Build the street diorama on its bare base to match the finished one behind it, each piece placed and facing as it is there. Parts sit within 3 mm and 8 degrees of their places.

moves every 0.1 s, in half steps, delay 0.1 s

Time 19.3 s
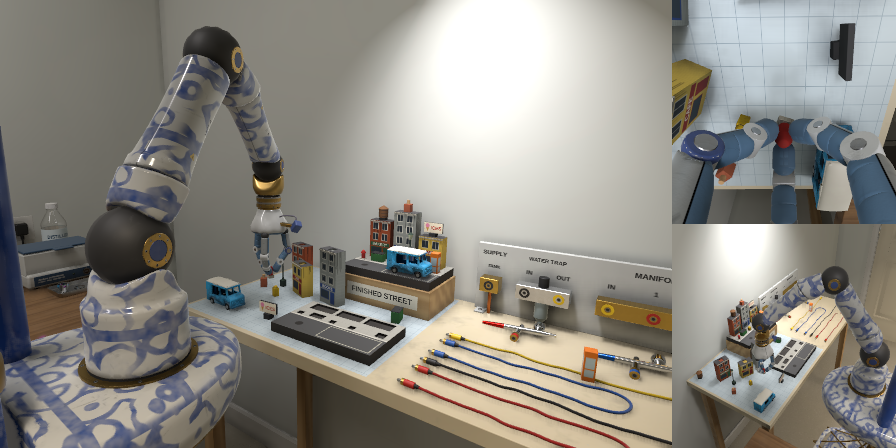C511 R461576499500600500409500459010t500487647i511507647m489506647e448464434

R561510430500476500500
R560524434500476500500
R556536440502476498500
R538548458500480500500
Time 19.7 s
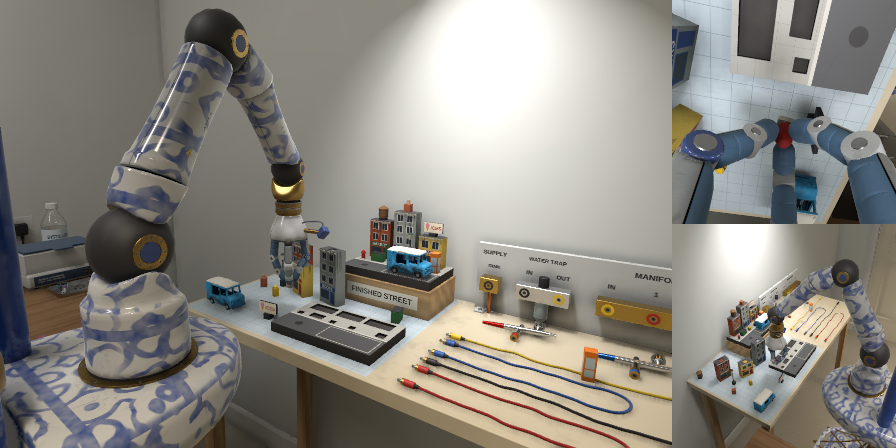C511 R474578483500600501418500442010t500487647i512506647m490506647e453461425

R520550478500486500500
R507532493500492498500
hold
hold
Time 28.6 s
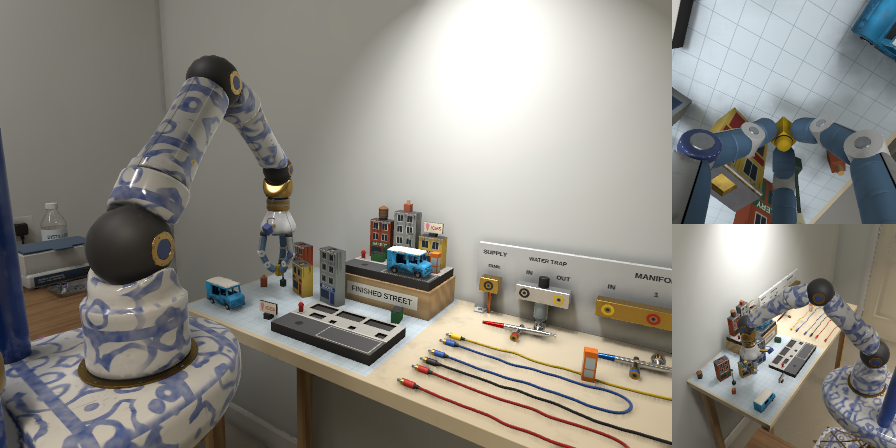C511 R464578511499600496422502562014t500485647i513507646m487507646e444473447

R566484415488486499500
R566494417488486499500
R566502415486486499500
R566508415486486499500
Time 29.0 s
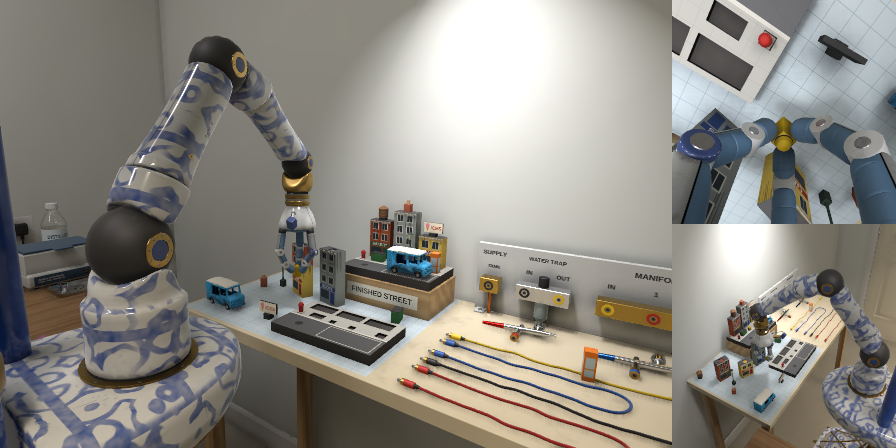C511 R478574493500599488416506553014t500485647i513507646m487507646e449468439

R564516417488486499500
R560528418488486499500
R554540422488486497500e518506500
R538550442492488497500e515514513
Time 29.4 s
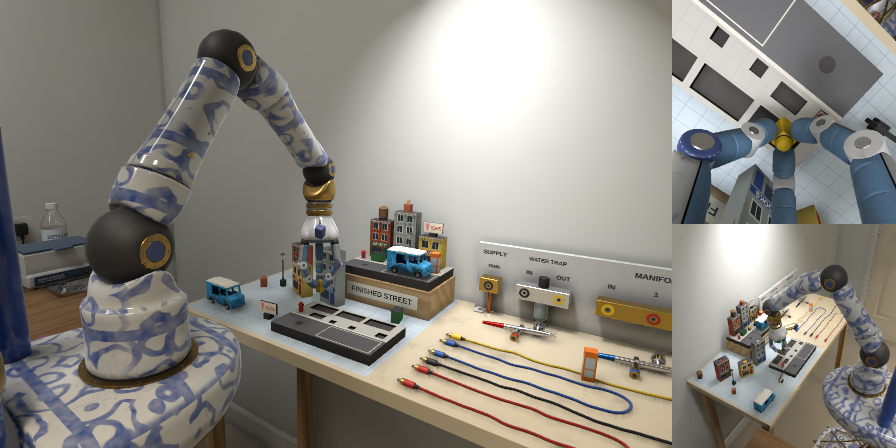C511 R492578474502598479410510543014t500485647i513507646m487507646e454467434

R521552466494492499500
R508534483
hold
hold
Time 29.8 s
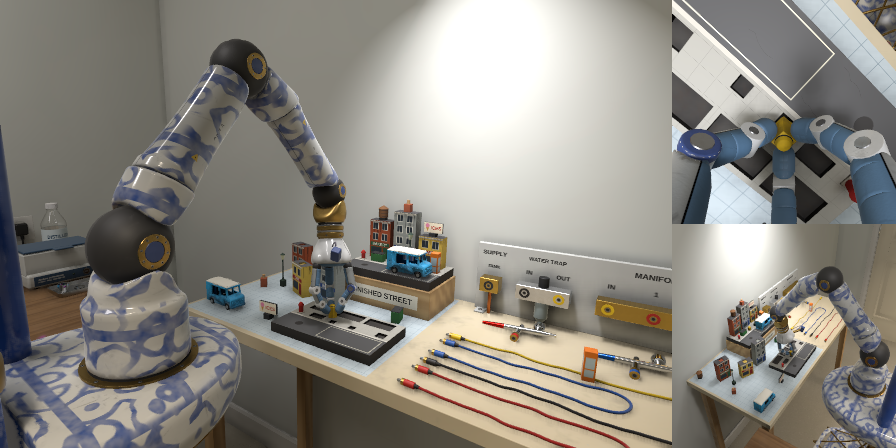C511 R498588465504597475408513537014t500485647i513507646m487507646e458470437

hold
R500504500
R500508498502502498500
R500508500
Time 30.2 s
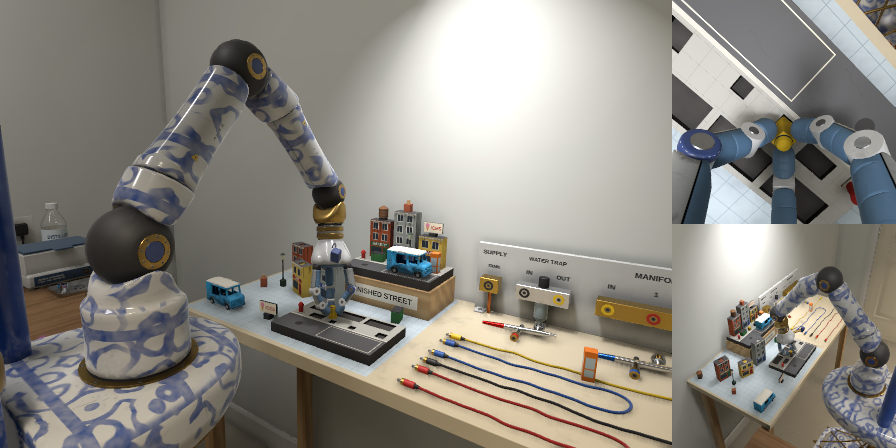C511 R498588465504597475408513537014t500485647i513507646m487507646e458470437

R500506500t500503498i496499498m503497498
R500504504
R498502504
R500502500510500501500
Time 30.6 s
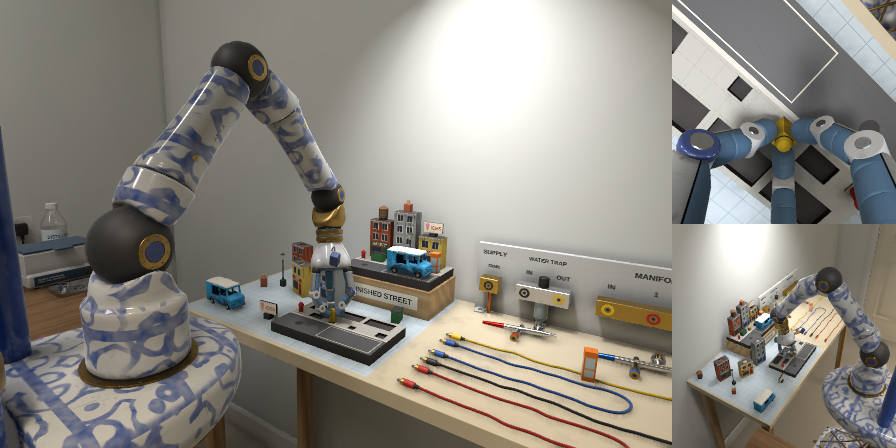C511 R498590465505597475409514538013t500485646i512508646m486507646e458470438

R501502494521500504500
R501504488531500507500
R501508488535500507500
R501504492522500504500
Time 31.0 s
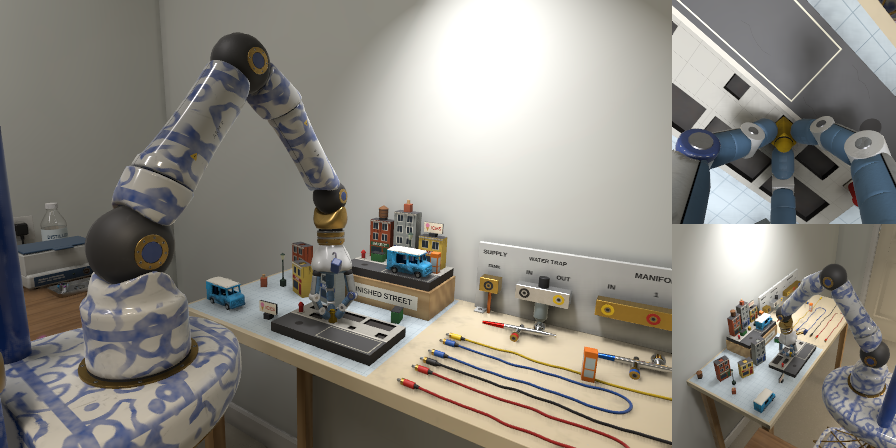C511 R498591465502599489408506539013t500486646i512508646m486507646e460467432

R502500498
Ri498498499m504498498
hold
Rt500502499m503499499
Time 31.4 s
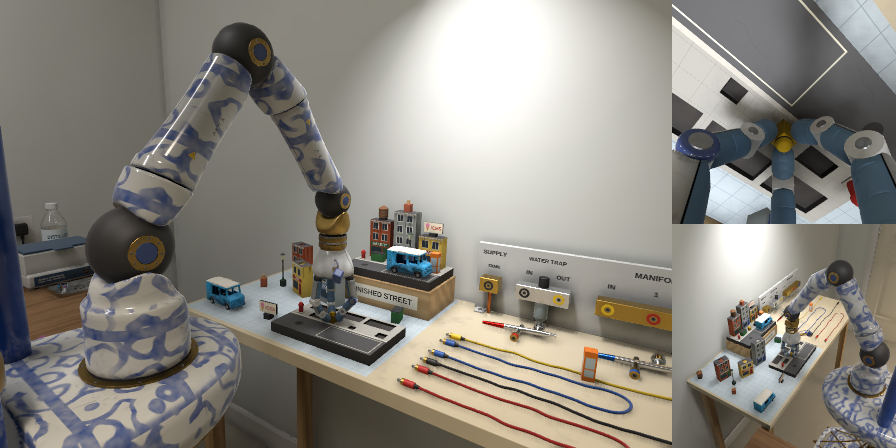C511 R498591464500600499408501540013t500486646i512508646m486507646e462466427

Rt500501500i499500500m501499500
Rt500499500i500501500m499500500
Rt500499500i501501500m499500500
Rt500498500i502501500m498501500
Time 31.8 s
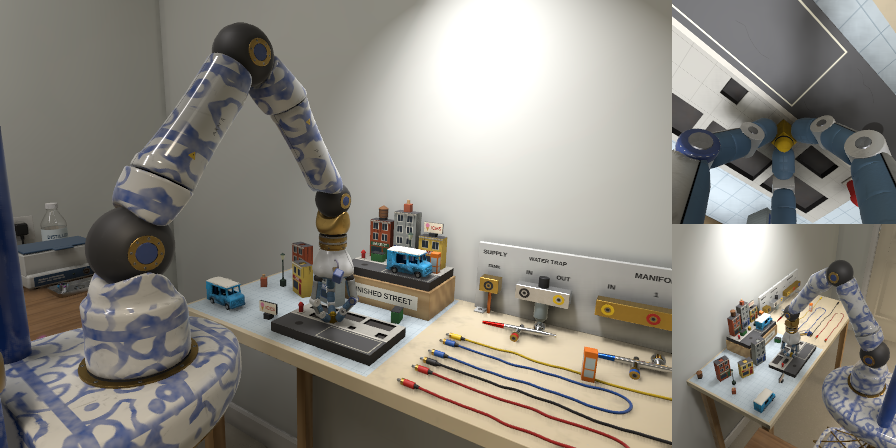C511 R498591464500600499408501540015t500485646i513508646m486508647e462466427

Rt500497500i502501500m497501500
Rt500495500i504503500m496502500
Rt500495500i504502500m496502500
Ri504502500m498502500
hold
